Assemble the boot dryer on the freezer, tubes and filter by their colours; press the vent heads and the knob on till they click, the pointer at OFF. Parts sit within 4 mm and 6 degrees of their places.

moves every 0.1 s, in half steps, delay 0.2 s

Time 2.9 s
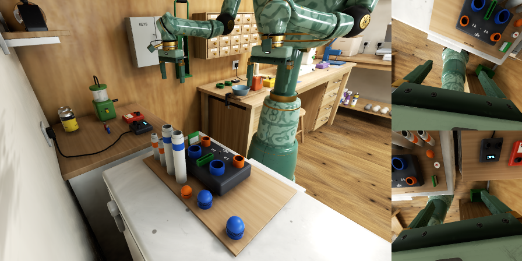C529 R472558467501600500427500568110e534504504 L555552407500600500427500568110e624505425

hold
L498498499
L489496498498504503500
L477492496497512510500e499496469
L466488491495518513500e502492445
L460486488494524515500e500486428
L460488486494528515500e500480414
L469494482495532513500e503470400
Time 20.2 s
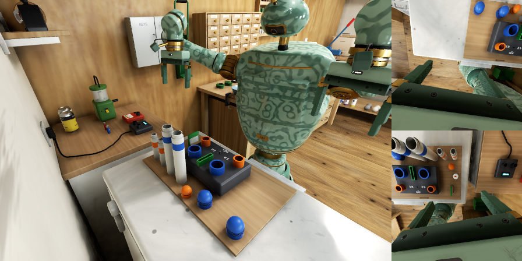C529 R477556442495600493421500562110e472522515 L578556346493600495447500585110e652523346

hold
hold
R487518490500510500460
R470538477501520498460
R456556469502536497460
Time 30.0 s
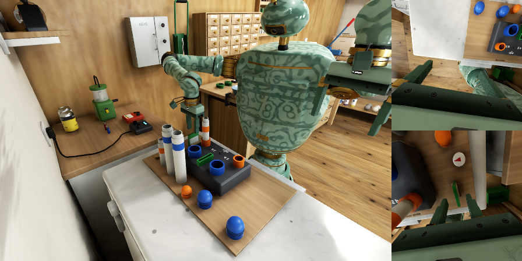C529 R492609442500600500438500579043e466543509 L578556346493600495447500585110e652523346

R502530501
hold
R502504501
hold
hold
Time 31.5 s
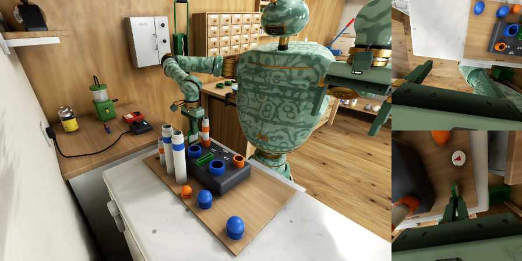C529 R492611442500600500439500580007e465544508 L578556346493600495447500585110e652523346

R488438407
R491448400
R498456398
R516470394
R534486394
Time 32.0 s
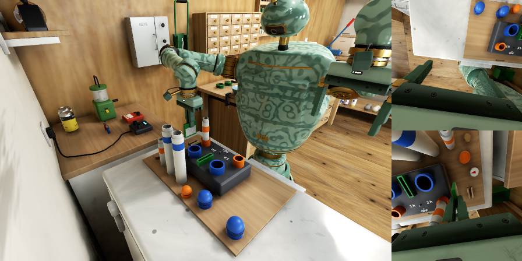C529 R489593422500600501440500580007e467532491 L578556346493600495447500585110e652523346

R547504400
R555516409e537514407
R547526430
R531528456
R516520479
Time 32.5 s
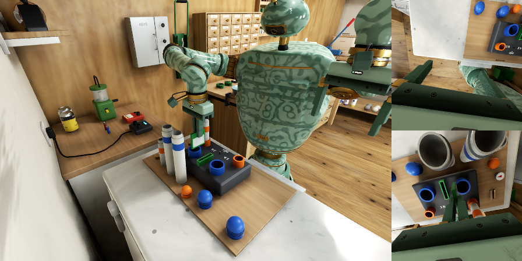C529 R498590395500600501439499580007e476530464 L578556346493600495447500585110e652523346

hold
hold
hold
hold
hold
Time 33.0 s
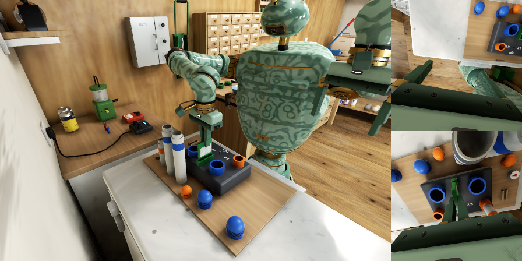C529 R503594389500600500439500580007e479533457 L578556346493600495447500585110e652523346

R499500502
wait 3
R500504500
R500510500
R502516501
R502516501
R502510501
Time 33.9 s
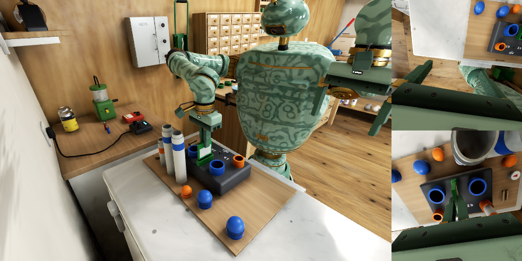C529 R502595389500600500440500580007e478534457 L578556346493600495447500585110e652523346

hold
hold
hold
R500508500
R499518502
R499520502
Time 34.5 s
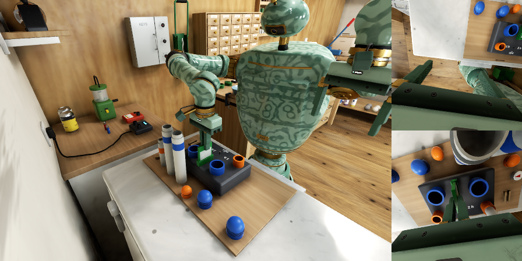C529 R503598389500600500439500580007e478535457 L578556346493600495447500585110e652523346

R499514502
R500510500
R500508500
hold
hold
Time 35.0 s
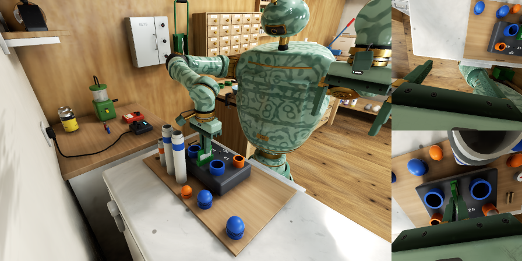C529 R502602389500600500439500580007e478538457 L578556346493600495447500585110e652523346

R499504502500500500540
R499504502500500500540
R500504500500500500538
hold
R502498501
hold
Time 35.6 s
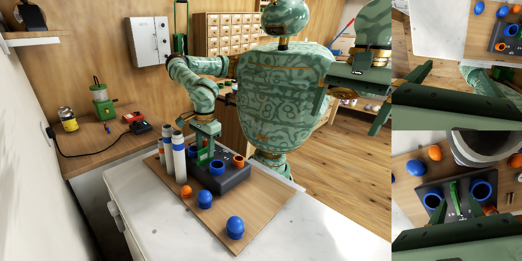C529 R502603389500600500439500580053e478538457 L578556346493600495447500585110e652523346

R499484502
R499458502499504502500
R492430501498518503500
R476410502496536505500
R460404502495550509500
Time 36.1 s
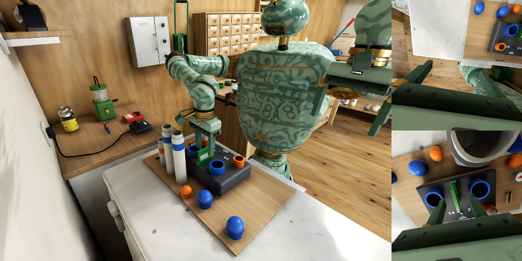C529 R502599389500600500440500580053e478535457 L578556346493600495447500585110e652523346

R448408505496560512500
R441418510496562512500
R437434517497558510500
R426458521500554510500
R412486523501552511500
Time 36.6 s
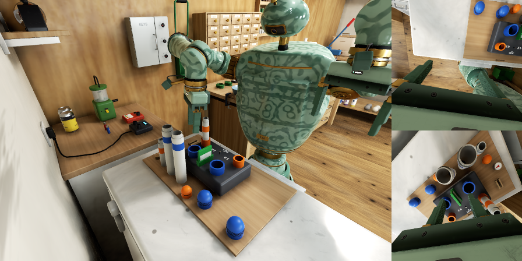C529 R491576390491600498482500598053e482518462 L578556346493600495447500585110e652523346

R415510518501542508500
R437524512501524506500
R467522507500510503500
R488510503
R499502502
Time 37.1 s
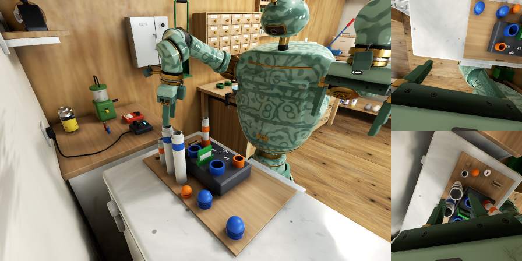C529 R472572395484599503521500598053e481516465 L578556346493600495447500585110e652523346

hold
hold
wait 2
R503498500
hold
hold
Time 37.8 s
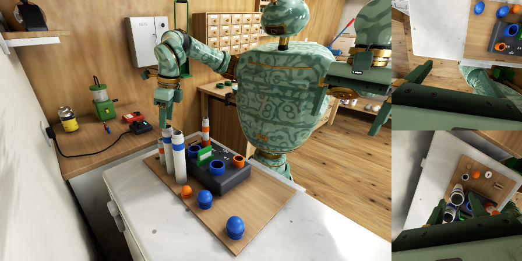C529 R469574395483599504523500597053e481517466 L578556346493600495447500585110e652523346

hold
R502520501
R502542501
R500556500
R500556500
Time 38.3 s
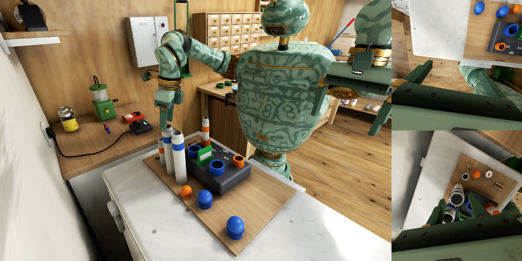C529 R470577395483599504523500597053e480517465 L578556346493600495447500585110e652523346

R502546501
R502532501
R499516502
hold
hold
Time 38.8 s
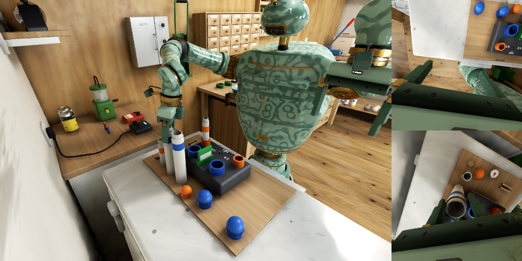C529 R470589395483599504523500597053e478523465 L578556346493600495447500585110e652523346

R502498501
R502498501500500500460
R502498501500500500460
R500498500500500500461
hold
R502496501
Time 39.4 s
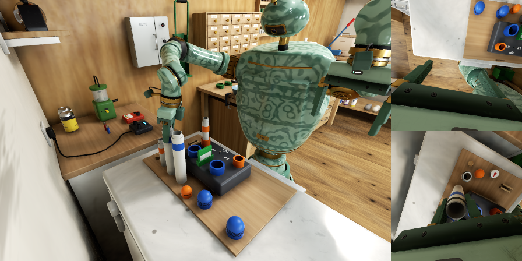C529 R470589395483599504523500597039e478524465 L578556346493600495447500585110e652523346

R502476501
R502452501
R505426504
R509412507500496500500
R521412516500486500500
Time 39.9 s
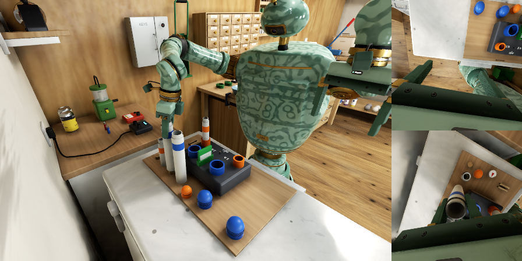C529 R470583395483599504523500597039e479521465 L578556346493600495447500585110e652523346

R533424523500474500500
R545440527500468500500
R556458526500468500500
R568480517502470501500
R575498507502472501500
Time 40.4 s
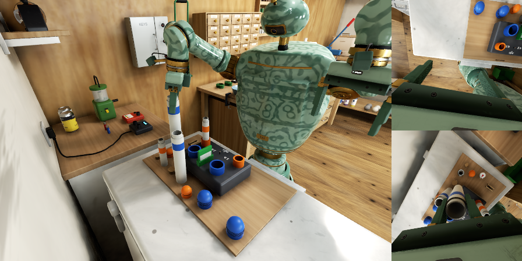C529 R478563400483598500504501600039e481511471 L578556346493600495447500585110e652523346

R562514502501484498500
R537520501
R517516501
R504506501500500500500
hold
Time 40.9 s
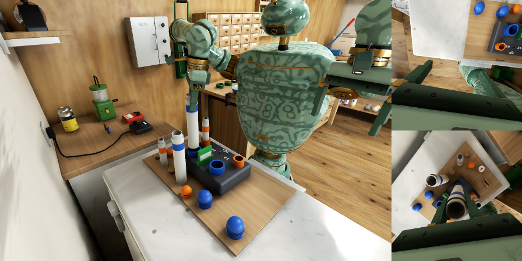C529 R492565401483599498488500599039e482508473 L578556346493600495447500585110e652523346

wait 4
R500500500
hold
hold
hold
R502502501
R502506501
R502508501
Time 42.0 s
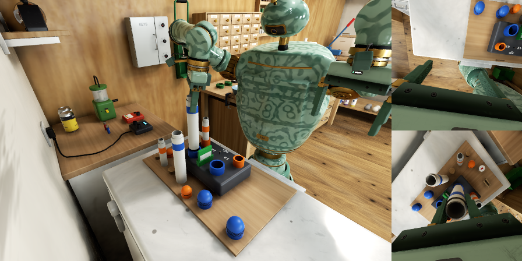C529 R492565401483598498488500599039e482509472 L578556346493600495447500585110e652523346

R502508501
R502510501
R502512501
R502520501
R500526500
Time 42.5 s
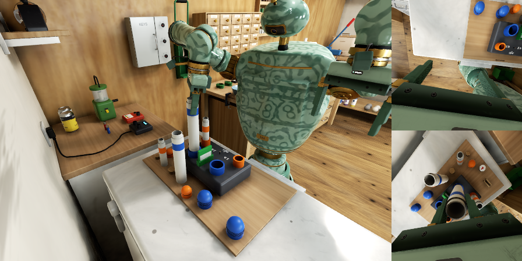C529 R492568401483598498488500599039e482510472 L578556346493600495447500585110e652523346

R500524500
R502518501
R500512503
R499508502
R500504500
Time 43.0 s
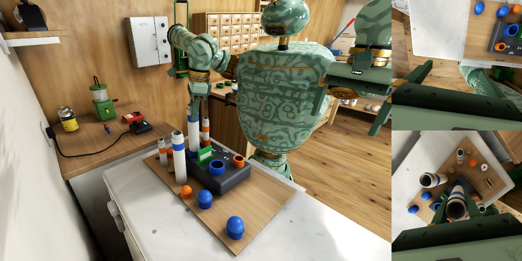C529 R492573401483598498488500599039e480512471 L578556346493600495447500585110e652523346

hold
hold
hold
R502504501500500500514
hold
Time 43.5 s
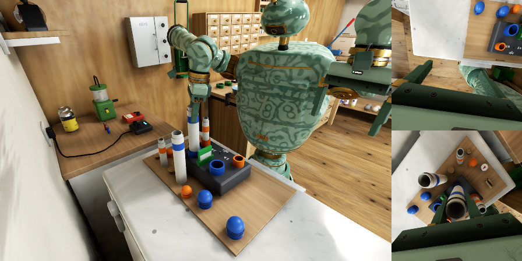C529 R492574401483598498488500599039e480513471 L578556346493600495447500585110e652523346

hold
hold
R502482501
R500458500
R496436499
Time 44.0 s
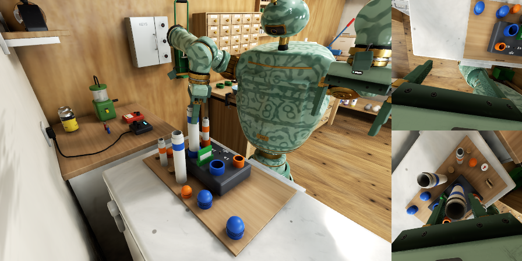C529 R492575401483598498488500599053e480513471 L578556346493600495447500585110e652523346

R490428500e513476510
R471442498
R441474495
R421514497500492500500
R421554504500482500500
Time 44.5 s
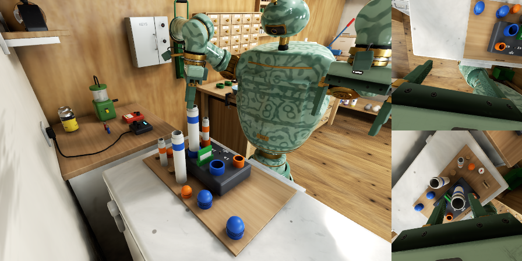C529 R488560401483598498488500599053e483508473 L578556346493600495447500585110e652523346

R426578514499472502500
R434588520499468502500
R440590522499466502500
R444592523500470500500
R458582518500478500500
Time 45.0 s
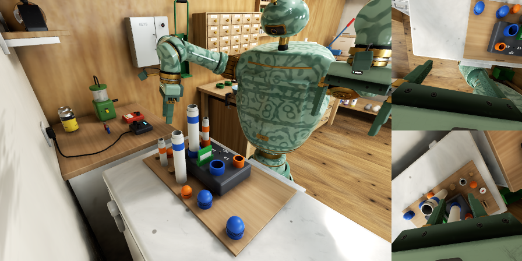C529 R470575402484599495471500596053e473522478 L578556346493600495447500585110e652523346

R479564511500488500500
R494540505
R499516502
hold
hold
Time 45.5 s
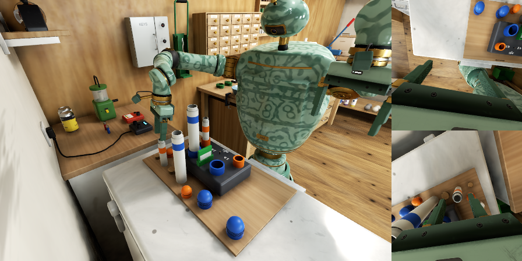C529 R461594406485599492455500589053e467536483 L578556346493600495447500585110e652523346

hold
hold
hold
R503498500
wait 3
R500520503499500502490
R500542503
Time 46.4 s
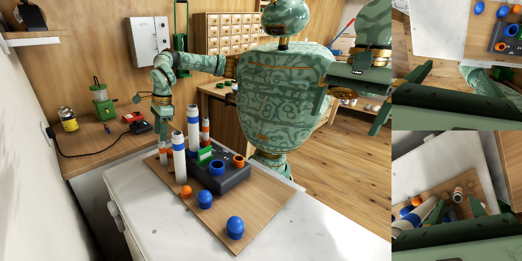C529 R461594406485599492455500589053e467536483 L578556346493600495447500585110e652523346

R499556502
R500556500
R502546501
R502532501
R500516503
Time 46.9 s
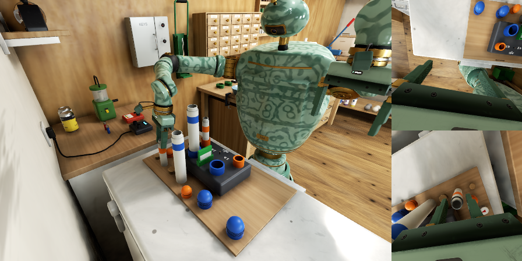C529 R461605406484598492455500589043e467542483 L578556346493600495447500585110e652523346

hold
R500500500
hold
R502500501500500500460
R502498501500500500460
R502498501500500500462
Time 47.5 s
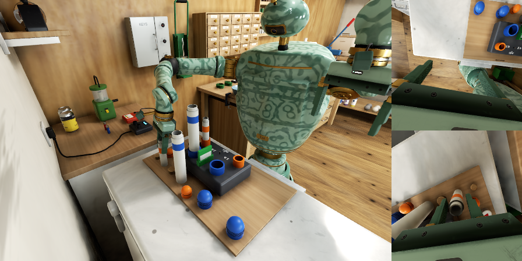C529 R461609406484598492455500589043e466544482 L578556346493600495447500585110e652523346

R500498500
R500494500
R500470500
R502440501
R505412504500496500500
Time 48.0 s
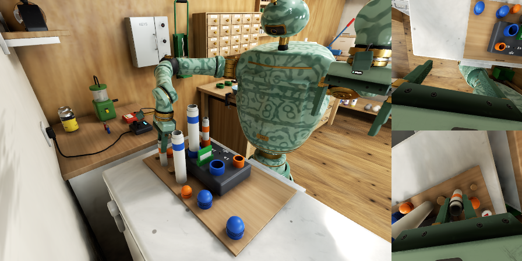C529 R461609406484598492455500589027e466544483 L578556346493600495447500585110e652523346

R509394505500490500500
R518388506501486498500
R527390511501482498500
R542396515502480501500
R557404521502478501500
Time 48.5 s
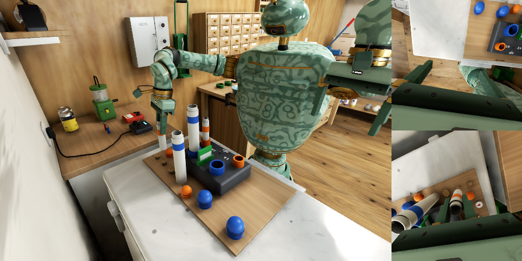C529 R463586407485598490449501586027e468533485 L578556346493600495447500585110e652523346

R574420525500478500500
R588434527501476498500
R599450526501476498500
R607464519501476498500
R612478503501474498500
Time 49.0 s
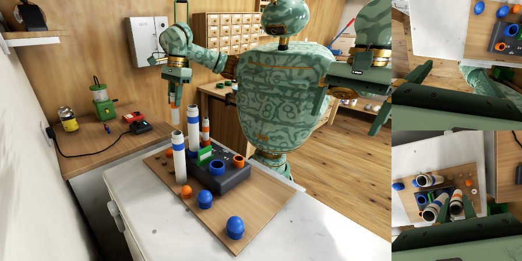C529 R479563412487598488433500574027e472520489 L578556346493600495447500585110e652523346

R612488483501474498500
R603506458501476498500
R592520437500476500500
R580532426500478500500
R576540422498478499500
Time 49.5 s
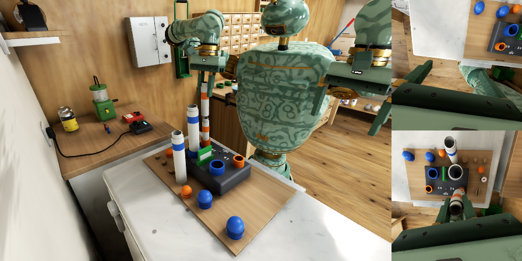C529 R506558410490598486418500558027e478511482 L578556346493600495447500585110e652523346

R570552423498480499500e527538407
R565562426498484499500
R552574436498490499500
R539578449498494499500
R525568471
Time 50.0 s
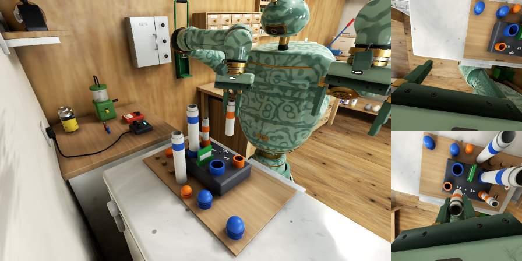C529 R525570391493599485409499542027e486517457 L578556346493600495447500585110e652523346

R513552487
R505528496
hold
hold
hold
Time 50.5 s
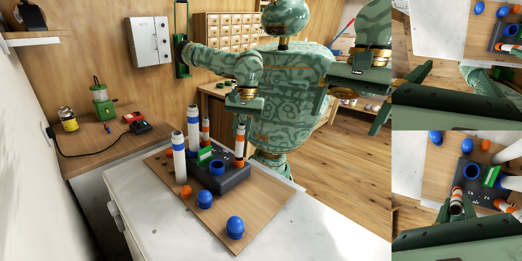C529 R531585383493599484408500539027e489526448 L578556346493600495447500585110e652523346

R501504498
R501510496
R501510498
R500510500
R499510502
R500512503
